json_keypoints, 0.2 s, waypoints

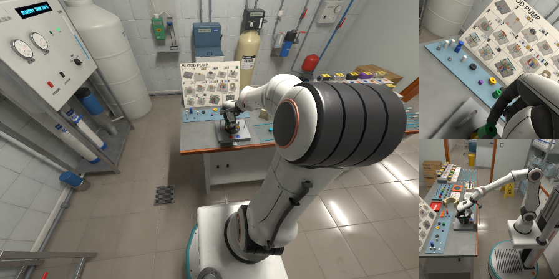R 614 -31 85, 2 -2 -100, 99 16 1, 6, tips 25 47 154, 27 84 156, 9 64 89, -15 61 79, -31 59 72. Base. Camera 17 148 671, 63 -7 -77, -11 -99 0
{"arm": {"points": [612.3, -28.9, 205.4, 601.4, -33.0, 85.2, 627.2, -28.9, 85.6], "thumb": [25.1, 46.6, 154.0], "index": [26.6, 84.0, 156.1], "middle": [9.2, 64.1, 88.6], "ring": [-14.7, 61.1, 79.2], "little": [-31.2, 59.5, 72.1]}, "base": [0.0, 0.0, 0.000]}

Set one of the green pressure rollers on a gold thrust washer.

{"arm": {"points": [615.1, -30.7, 199.7, 605.1, -33.3, 79.7, 624.9, -30.1, 79.7], "thumb": [26.5, 60.8, 147.9], "index": [28.5, 69.9, 149.0], "middle": [9.3, 64.2, 88.5], "ring": [-15.0, 61.6, 78.8], "little": [-30.0, 58.7, 72.9]}, "base": [0.1, 0.0, 0.000]}
